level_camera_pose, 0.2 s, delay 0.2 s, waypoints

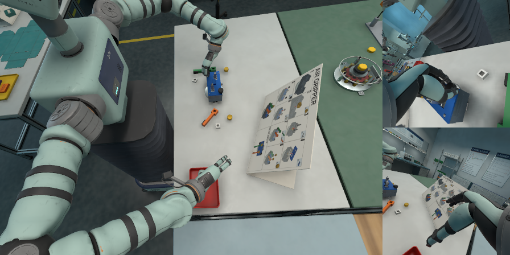R -1 628 178, 12 85 51, 87 -34 36, 81, tips 13 -10 103, 18 89 104, 3 90 105. L -3 764 707, 0 100 -1, 52 0 86, 14, tips 22 -26 103, 19 -55 105, 3 -51 104. Base. Camera 1714, -10 88 46, 99 12 0
R500657294512585551587466536081t500500500i500500500m500500500 L499691427500600499552500586014t500500500i500500500m500500500 B500500500

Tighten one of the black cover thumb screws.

L499691427500600500552500585017t500501500i499498500m500498500
